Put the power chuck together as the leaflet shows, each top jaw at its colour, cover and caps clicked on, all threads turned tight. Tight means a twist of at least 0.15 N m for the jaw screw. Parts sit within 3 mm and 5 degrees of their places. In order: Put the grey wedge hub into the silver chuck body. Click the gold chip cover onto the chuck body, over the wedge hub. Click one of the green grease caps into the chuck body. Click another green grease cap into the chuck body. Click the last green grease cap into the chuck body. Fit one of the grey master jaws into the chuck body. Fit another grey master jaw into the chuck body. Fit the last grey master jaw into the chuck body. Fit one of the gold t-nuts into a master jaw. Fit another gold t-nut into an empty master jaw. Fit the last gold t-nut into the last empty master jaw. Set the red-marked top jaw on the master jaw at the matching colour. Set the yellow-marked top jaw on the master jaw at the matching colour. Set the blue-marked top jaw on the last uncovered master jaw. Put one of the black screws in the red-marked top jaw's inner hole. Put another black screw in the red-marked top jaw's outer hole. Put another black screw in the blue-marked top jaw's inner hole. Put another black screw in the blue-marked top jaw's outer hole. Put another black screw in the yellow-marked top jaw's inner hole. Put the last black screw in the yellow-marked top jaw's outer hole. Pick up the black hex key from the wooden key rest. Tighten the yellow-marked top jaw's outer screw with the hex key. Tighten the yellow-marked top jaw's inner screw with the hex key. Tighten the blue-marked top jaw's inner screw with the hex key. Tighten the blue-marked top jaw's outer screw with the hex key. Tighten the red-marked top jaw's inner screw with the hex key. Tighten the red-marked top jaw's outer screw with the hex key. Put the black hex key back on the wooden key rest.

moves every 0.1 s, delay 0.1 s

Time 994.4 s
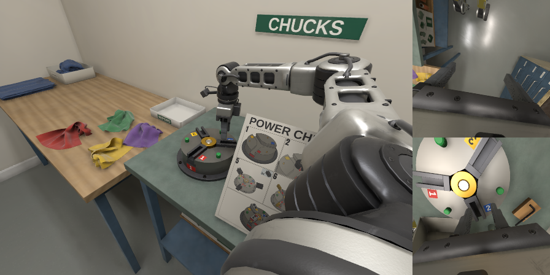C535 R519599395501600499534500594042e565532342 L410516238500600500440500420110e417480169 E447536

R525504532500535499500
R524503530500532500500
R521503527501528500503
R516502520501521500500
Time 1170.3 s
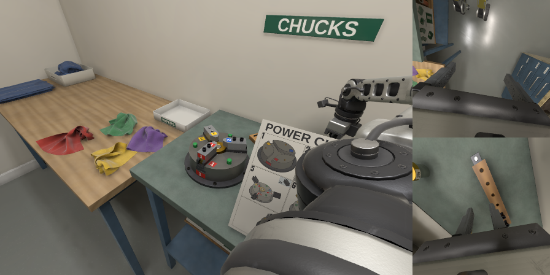C535 R611606378499600500578501562035e597525312 L410516238500600500440500420110e418480169 E447536

R541510493
R527506496
R514503498
hold
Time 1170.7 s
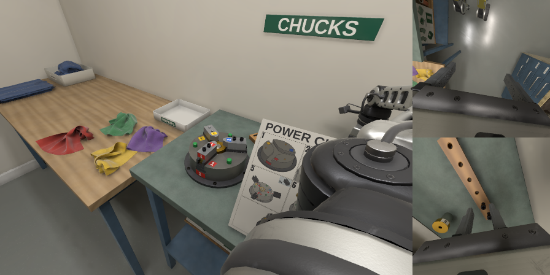C535 R626610375500600500579500562035e596531314 L410515238500600500440500420110e418480169 E447536

hold
hold
hold
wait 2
R501506500500500500490
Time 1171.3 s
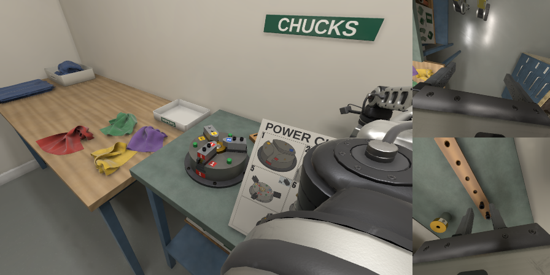C535 R627610375500600500579500562035e596532314 L410515238500600500440500420110e418480169 E447536

R501511501
R500513501
R500511501
R500506500
